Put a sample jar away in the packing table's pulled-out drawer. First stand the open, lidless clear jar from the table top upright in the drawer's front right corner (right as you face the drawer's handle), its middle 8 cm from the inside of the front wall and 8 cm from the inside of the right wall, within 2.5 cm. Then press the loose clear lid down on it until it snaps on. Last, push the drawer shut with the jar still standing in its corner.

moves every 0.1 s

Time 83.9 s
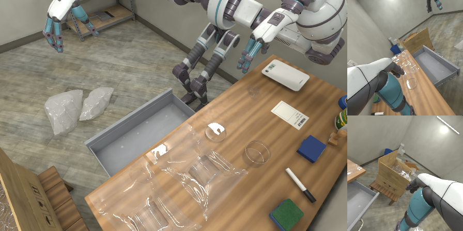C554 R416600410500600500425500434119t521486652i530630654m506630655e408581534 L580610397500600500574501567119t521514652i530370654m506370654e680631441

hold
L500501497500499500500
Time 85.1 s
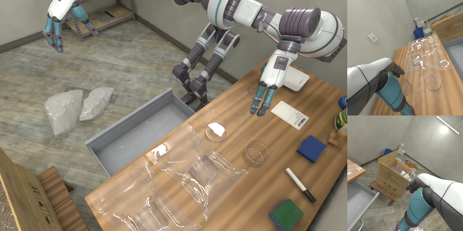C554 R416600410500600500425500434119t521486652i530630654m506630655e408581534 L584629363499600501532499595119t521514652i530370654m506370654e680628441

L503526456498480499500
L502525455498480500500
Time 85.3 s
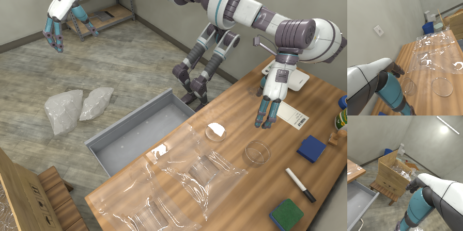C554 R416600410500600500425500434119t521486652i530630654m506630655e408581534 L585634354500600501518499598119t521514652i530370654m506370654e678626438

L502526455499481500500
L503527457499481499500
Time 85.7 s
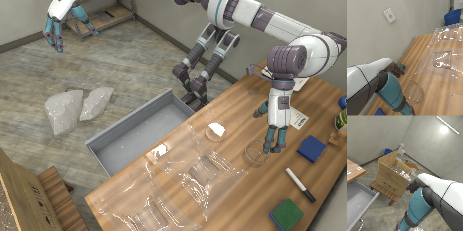C554 R416600410500600500425500434119t521486652i530630654m506630655e408581534 L586644338500600501494499600119t521514652i530370654m506370654e673622431

L502528473499485500500
L501523483499489500500e492492491
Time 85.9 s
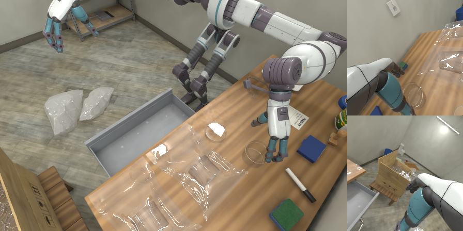C554 R416600410500600500425500434119t521486652i530630654m506630655e408581534 L587651331500600501481499598119t521514652i530370654m506370654e671621428

L501517491499492499500
L500509496
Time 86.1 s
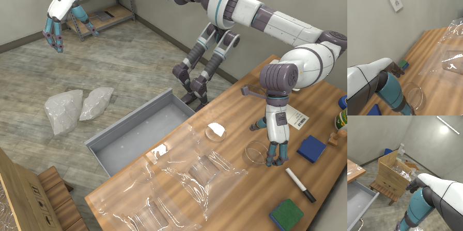C554 R416600410500600500425500434119t521486652i530630654m506630655e408581534 L587655330500600501477499597119t521514652i530370654m506370654e670620427

L500504499499498500500
hold
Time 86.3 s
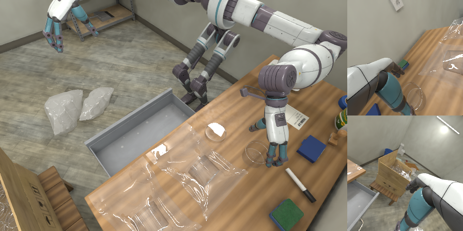C554 R416600410500600500425500434119t521486652i530630654m506630655e408581534 L587655330500600500476500597119t521514652i530370654m506370654e670619427

hold
hold
L502503499
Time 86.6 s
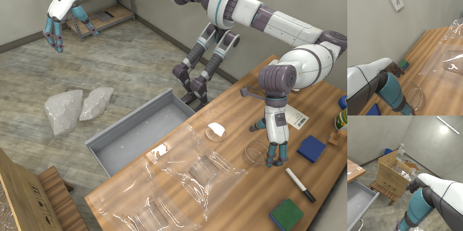C554 R416600410500600500425500434119t521486652i530630654m506630655e408581534 L587655330500600500476500597119t521514652i530370654m506370654e670620427

L504508499
L504517499500501500500
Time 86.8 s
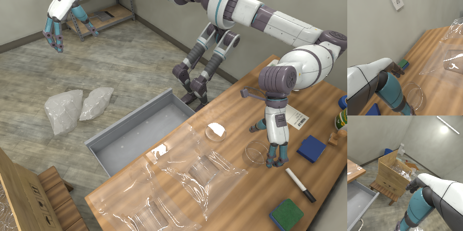C554 R416600410500600500425500434119t521486652i530630654m506630655e408581534 L588656330500600500476500597119t521514652i530370654m506370654e670620428

L503524500
L501529500
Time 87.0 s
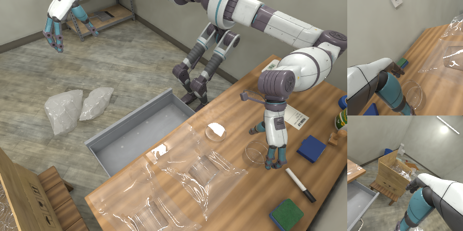C554 R416600410500600500425500434119t521486652i530630654m506630655e408581534 L589661329500600500477500597119t521514652i530370654m506370654e671620429

L500528500t500499500i500501500m500502500
L500521500t500496501i500505501m500505500
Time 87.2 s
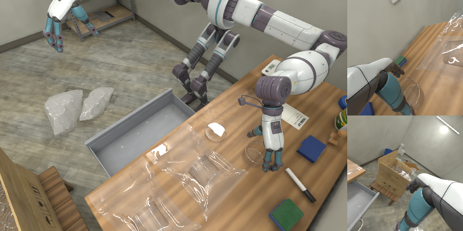C554 R416600410500600500425500434119t521486652i530630654m506630655e408581534 L588667329500600500477500597119t521513652i530371654m506370654e671621429

L500513500t500496501i500505501m500505500
L500506500t500494501i500507501m500505500
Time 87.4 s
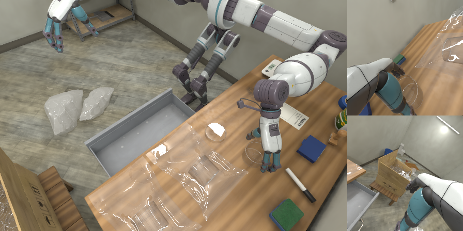C554 R416600409500600500425500434119t521486652i530630654m506630655e408581534 L589670329500600500477500597117t522511652i530374654m506373654e672621429

Lt500493501i500505500m500505500
Lt500494500i500504500m500505500
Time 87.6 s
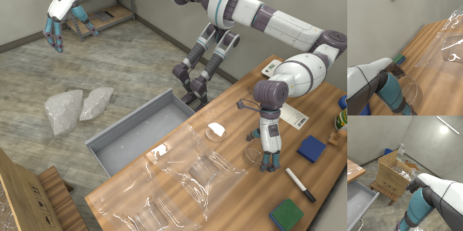C554 R416600410500600500425500434119t521486652i530630654m506630655e408581534 L589671329500600500477500597108t522506653i530379655m506377654e672621429

Lt500496500i500503500m500505500
Lt500496500i500504500m500505500
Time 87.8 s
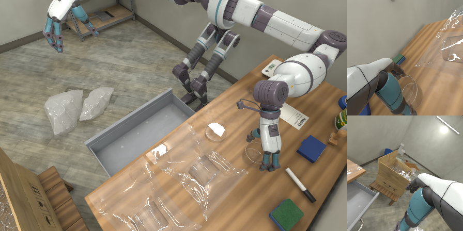C554 R416600410500600500425500434119t521486652i530630654m506630655e408581534 L589671329500600500477500597102t522503653i530381655m506380654e672621429

Lt500495500i500504500m500505500
Li500504500m500505500
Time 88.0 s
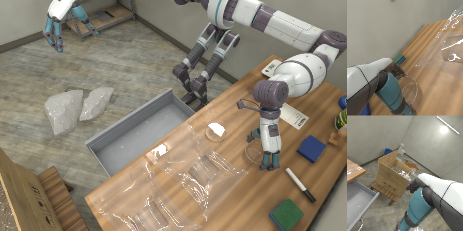C554 R416600410500600500425500434119t521486652i530630654m506630655e408581534 L589671329500600500477500597096t522500653i530384655m506383654e672621429

Lt500496500i500504500m500505500
Lt500496500i500504500m500505500
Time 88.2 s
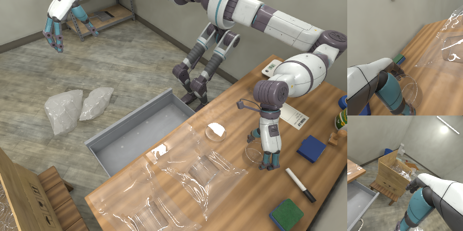C554 R416600410500600500425500434119t521486652i530630654m506630655e408581534 L589671329500600500477500597091t522498653i530386655m506386654e672621429

Lt500496500i500504500m500505500
Lt500496500i500504500m500505500
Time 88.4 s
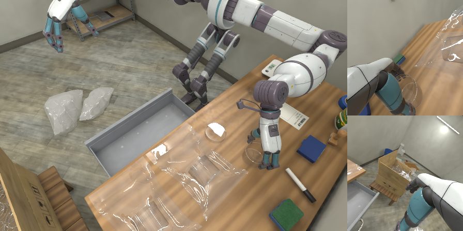C554 R416600410500600500425500434119t521486652i530630654m506630655e408581534 L589671329500600500477500597085t522495653i530389655m506390654e672621429

Lt499500500i500504500m500505500
Lt499498500i500501500m500501500
Lt500491500i500504500m500502500
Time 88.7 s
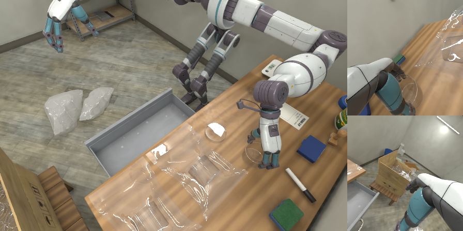C554 R416600410500600500425500434119t521486652i530630654m506630655e408581534 L589671329500600500477500597084t521496653i530391655m506391655e672621429

Lt501483500i500507500m500503499
Lt501482500i500509500m500505499
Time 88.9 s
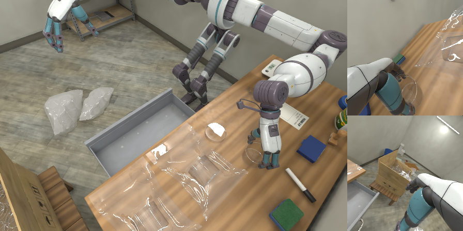C554 R416600410500600500425500434119t521486652i530630654m506630655e408581534 L589671329500600500477500597082t522493653i530391655m506391654e672621429

Lt501482500i500511500m500507500
Lm500508500
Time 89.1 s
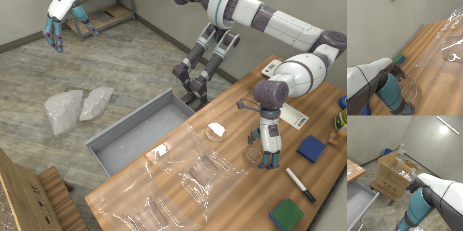C554 R416600410500600500425500434119t521486652i530630654m506630655e408581534 L589671329500600500477500597082t522493653i530391655m506391654e672621429

L500499500
L499494500
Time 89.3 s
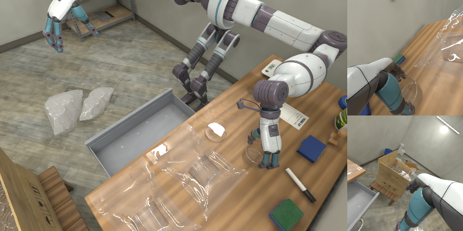C554 R416600410500600500425500434119t521486652i530630654m506630655e408581534 L589671329500600500477500597081t522493653i530391655m506391655e672621429

L499486501
L498475501
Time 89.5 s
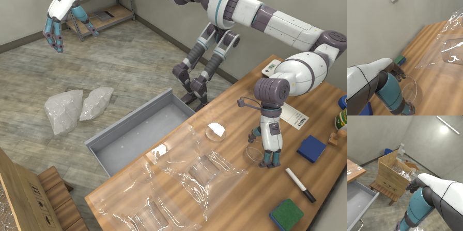C554 R416600409500600500425500434119t521486652i530630654m506630655e408581534 L588667330500600500477500597081t522493653i530391655m506391655e672621429

L496465500e496496495
L491455501e493491491
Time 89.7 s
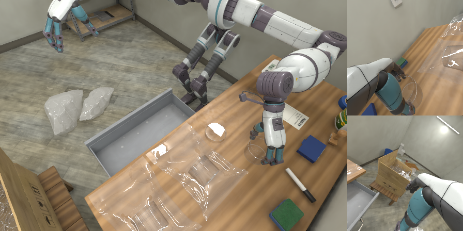C554 R416600410500600500425500434119t521486652i530630654m506630655e408581534 L587659330500600500477500597081t522493653i530391655m506391655e671621428

L485451502500501500500
L474453504500502499500
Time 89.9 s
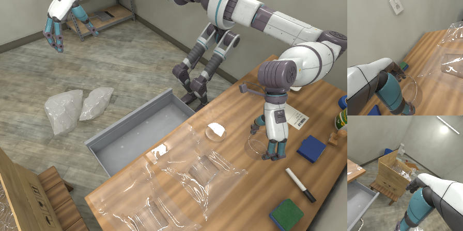C554 R416600410500600500425500434119t521486652i530630654m506630655e408581534 L584649330499600500477500597081t522493653i530391655m506391655e669619426

L463460505500503499500
L453474507500503499500
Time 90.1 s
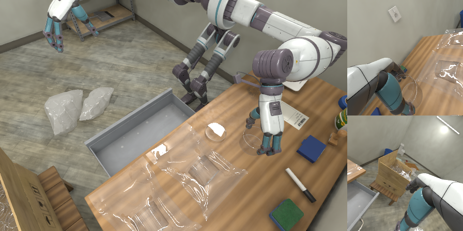C554 R416599410500600500425500434119t521486652i530630654m506630655e408581534 L575641331500600499480501598081t522493653i530391655m506391655e664616421

L447485507500503500500
L444495508500504500500
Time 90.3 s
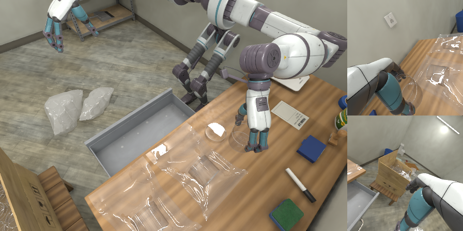C554 R416600410500600500425500434119t521486652i530630654m506630655e408581534 L564639332500600499482501598081t522493653i530391655m506391655e658613416

L444499509500504500500
L444501509500504500500
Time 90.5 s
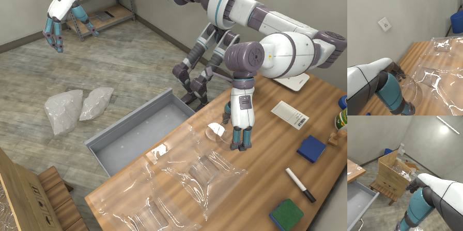C554 R416600410500600500425500434119t521486652i530630654m506630655e408581534 L552639334500600499485501599081t522493653i530391655m506391655e652610411

L444501509500503500500
L444503508500503500500e461487478
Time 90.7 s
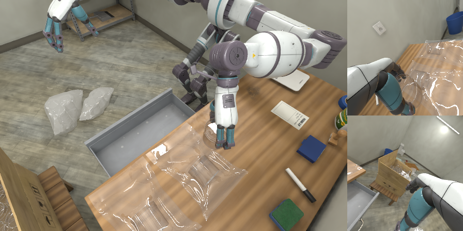C554 R416600410500600500425500434119t521486652i530630654m506630655e408581534 L540639335501600499487501599081t522493653i530391655m506391655e644607406

L444504508500504500500e460490480
L444507509500504501500
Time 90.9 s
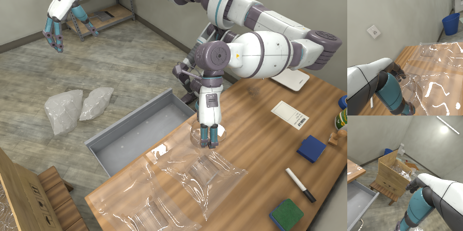C554 R416600410500600500425500434119t521486652i530630654m506630655e408581534 L529640337501600500490500599081t522493653i530391655m506391655e636604401

L444508509500504501500
L445510509500503500500
